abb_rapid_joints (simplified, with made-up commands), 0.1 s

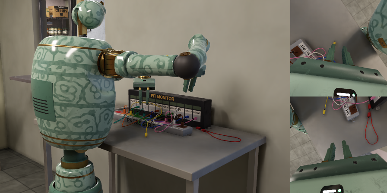R joints 97 87 -75 119 146 -111 -8, 373 -367 1085, 5 29 -96, 98 -20 -1, 23. L joints 74 3 -70 92 127 -110 -17, 348 -113 995, -37 -33 -87, -67 74 0, 23. Torso joints 331. Base. Camera -804 -1242 1311, 71 69 -18, 70 -72 0
T_ROB_R: MoveAbsJ [97.4,86.9,-75.4,118.7,145.8,-111.1,-7.9], v10, fine, tool0;
T_ROB_R: g_MoveTo 23.4;
T_ROB_L: MoveAbsJ [74.4,2.6,-70.2,92.0,126.8,-110.2,-16.7], v10, fine, tool0;
T_ROB_L: g_MoveTo 22.9;
Set_torso [330.5];
Set_base [0.0,0.0,0.0];

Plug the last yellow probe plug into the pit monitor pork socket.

T_ROB_R: MoveAbsJ [97.5,86.8,-75.3,119.0,145.8,-111.3,-7.3], v150, fine, tool0;
T_ROB_L: MoveAbsJ [74.4,3.0,-70.1,92.6,126.8,-110.1,-16.6], v150, fine, tool0;
Set_base [3.9,-20.1,0.0];
